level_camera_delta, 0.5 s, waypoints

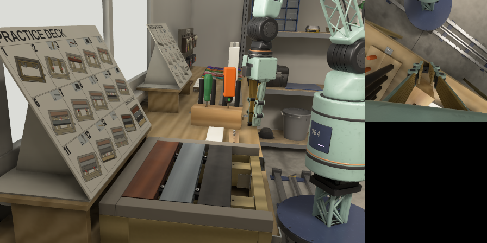R 288 361 1297, 0 100 0, 30 0 -95, 20. Base. Camera 388, 1 28 96, 100 -3 0

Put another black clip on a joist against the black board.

R500443497500526500480 B500500500
